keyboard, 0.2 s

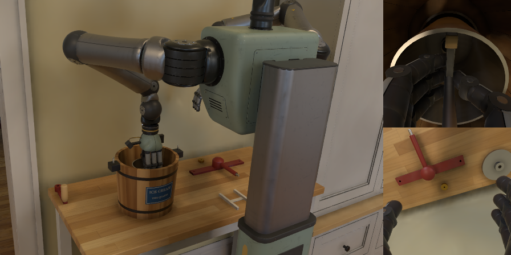R 114 487 1605, 0 100 1, -95 0 -32, 114, tips 0 -67 145, 23 66 147, 0 65 147, -23 65 147. L -114 660 1321, 0 100 -1, -52 1 85, 3, tips 0 13 144, 23 -5 146, 0 -8 146, -23 -5 146. Base. Camera 806, 2 35 94, 100 -6 0

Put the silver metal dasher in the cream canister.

L> r1 x1 index 0 -1 0 middle 0 -1 0
